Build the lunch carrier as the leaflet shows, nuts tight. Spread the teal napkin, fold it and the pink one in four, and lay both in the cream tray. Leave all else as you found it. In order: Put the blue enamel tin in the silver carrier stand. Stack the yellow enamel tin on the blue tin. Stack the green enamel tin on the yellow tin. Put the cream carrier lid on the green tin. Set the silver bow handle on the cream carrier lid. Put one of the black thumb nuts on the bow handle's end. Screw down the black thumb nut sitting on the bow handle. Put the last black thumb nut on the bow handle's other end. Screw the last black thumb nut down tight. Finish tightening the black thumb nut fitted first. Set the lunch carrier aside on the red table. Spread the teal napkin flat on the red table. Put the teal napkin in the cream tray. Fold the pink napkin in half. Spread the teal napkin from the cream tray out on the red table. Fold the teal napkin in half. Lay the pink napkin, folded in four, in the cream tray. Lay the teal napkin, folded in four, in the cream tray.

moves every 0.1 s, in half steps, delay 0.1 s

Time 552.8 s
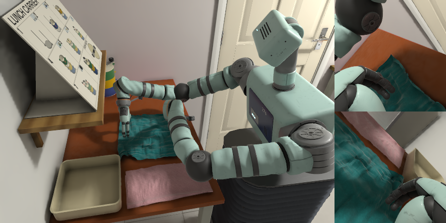C536 R452679458500600499503499400044t512511604i518568605m504567605e517653500 L503679464500600501513501401045t512489604i518432605m504433605e523635370

R504524498502500500500 L502526498
R502526498 L502526498
R502520500 L502522498
R504516499 L502516498
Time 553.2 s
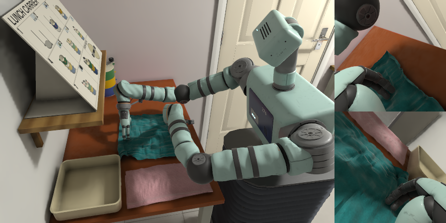C536 R452684458500600499503499400044t512511604i518568605m504567605e518654499 L503684464500600501513501401045t512489604i518432605m504433605e524638370

R504510499 L504512499
R504504498 L504506499
L502502498498500500500
Rt501501501
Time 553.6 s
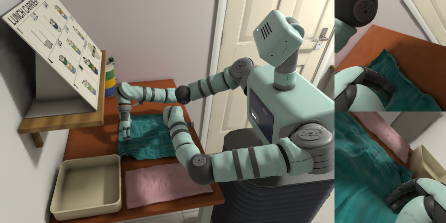C536 R453686458500600499503499400045t512510604i518568605m504567605e518655498 L503686464500600501513501401045t512490604i518432605m504433605e525640370

Rm500501501 Lt501499500
Rt501504501i500497501m500498501 L502502498t501496500i500503500m500502500
R502502500t501505500i500495500m500496500 Lt501494500i500505500m500505500
Rm500495500
Ri500495500m500495500 Li500505500m500505500
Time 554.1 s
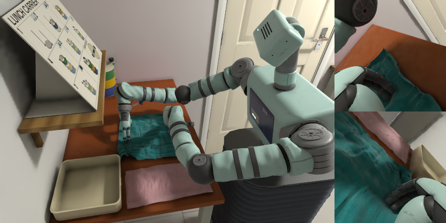C536 R453686458500600500503500400042t512511605i518566605m504566605e518655498 L503686464500600501513501401042t512488604i518434605m504434605e524639370

Rt501505500i500496500m500495500 Lt500496500i500505500m500505500
Ri500496500m500495500 Lt500496500i500505500m500505500
Rt500505500i500495500m500495500 Lt500496500i500505500m500505500
R502502500t500505500m500495500 Lt500496500i500505500m500505500
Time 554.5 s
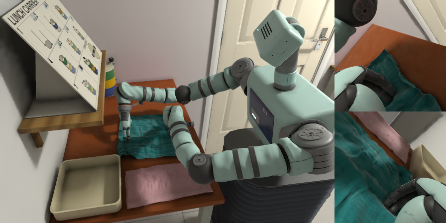C536 R453686458500600500503500400034t512514605i518561605m504560605e518655498 L503686464500600500513500401032t512484604i518439605m504440605e524639370

Rt500505500i500496500m500495500 Lt500496500i500505500m500505500
Rt500506500i500495500m500495500 Lt500496500i500505500m500505500
Rm500495500 Lt500495500i500505500m500505500
Rt501506500i500496500m500495500 Li500505500m500505500
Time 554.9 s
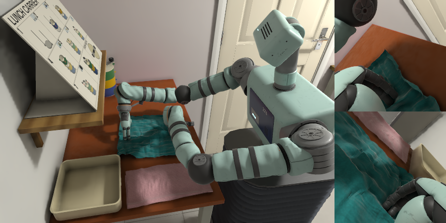C536 R452686458500600500503500400026t512516605i518556605m504554605e518655498 L503686464500600500513500401024t512481604i518444605m504446605e524639370

Rt501506500i500495500m500495500 Lt500495500i500505500m500505500
Rt501507500m500495500 Lt500495500i500505500m500505500
Rt500507500i500495500m500495500 Lt500495500i500505500m500505500
Rt500507500i500495500m500495500 Lt501495500i500506500m500505500
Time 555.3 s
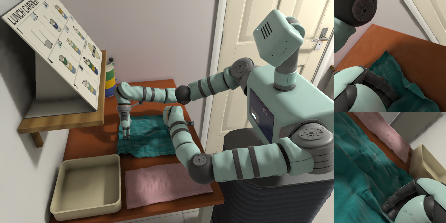C536 R452686458500600500503500400016t512521605i518550605m504548605e518655498 L503686464500600500513500401014t512477605i518450605m504452605e524639370

Rt500507500i500495500m500495500 Lt501495500i500506500m500505500
Rt500508499i500495500m500495500 Lt501495500i500506500m500505500
Rt501508500i500494500m500495500 Lt500495500i500506499m500505500
Rt501508499i499494499m500495499 Lt500494500i500506499m500505500
